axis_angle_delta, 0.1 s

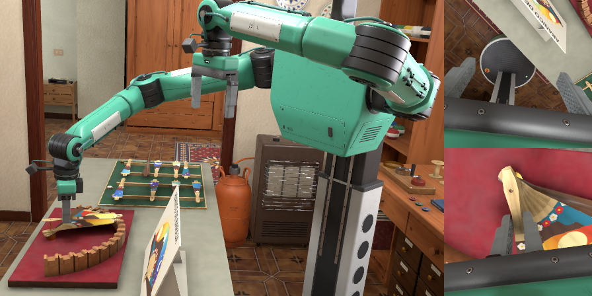R 692 -384 85, 2 0 -100, -38 -93 0, 15. L 498 -9 460, 0 0 -100, 0 -100 0, 110. Base. Camera 1213 806 672, -65 -70 -27, -74 66 7

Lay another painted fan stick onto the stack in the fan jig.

right position: 0.0 -0.1 -0.4; rotation: -0.86 0.02 0.51 0.3; gripper: 0.0
left position: 0.0 0.1 0.0
base: 0.0 0.0 0.0
